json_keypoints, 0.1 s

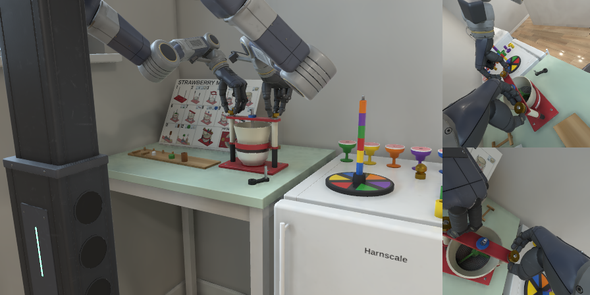R 570 -126 1039, 0 0 -100, 99 -14 0, 27, tips 14 25 125, 24 67 125, 7 67 126, -10 43 56, -22 42 51. L 574 27 1038, 0 0 -100, 14 99 0, 26, tips 16 -26 124, 24 -67 125, 6 -67 125, -10 -42 56, -22 -42 51. Base. Camera -564 -654 1218, 82 53 -23, 53 -85 -3
{"right": {"points": [570.3, -125.8, 1158.8, 547.0, -123.1, 1038.7, 593.9, -129.6, 1038.8], "thumb": [13.7, 24.5, 124.5], "index": [23.6, 66.9, 125.5], "middle": [6.7, 66.9, 125.9], "ring": [-10.1, 43.3, 55.7], "little": [-21.9, 41.7, 50.6]}, "left": {"points": [573.6, 27.2, 1158.4, 577.5, 49.5, 1038.4, 570.8, 4.3, 1038.5], "thumb": [16.2, -26.0, 124.0], "index": [24.1, -66.9, 125.3], "middle": [6.0, -66.6, 124.8], "ring": [-10.0, -42.3, 56.0], "little": [-22.1, -41.6, 50.7]}, "base": [0.0, 0.0, 0.000]}

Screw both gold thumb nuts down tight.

{"right": {"points": [569.2, -127.0, 1158.2, 546.2, -134.1, 1038.1, 592.8, -120.6, 1038.2], "thumb": [13.9, 24.6, 124.5], "index": [23.6, 67.4, 125.5], "middle": [6.7, 68.3, 125.2], "ring": [-10.1, 41.3, 58.7], "little": [-20.9, 39.7, 52.6]}, "left": {"points": [572.6, 26.9, 1157.9, 566.8, 49.3, 1037.8, 579.4, 4.5, 1037.9], "thumb": [16.3, -25.9, 124.0], "index": [24.1, -67.9, 125.3], "middle": [6.0, -67.2, 124.6], "ring": [-10.0, -41.3, 58.0], "little": [-22.1, -40.6, 51.7]}}
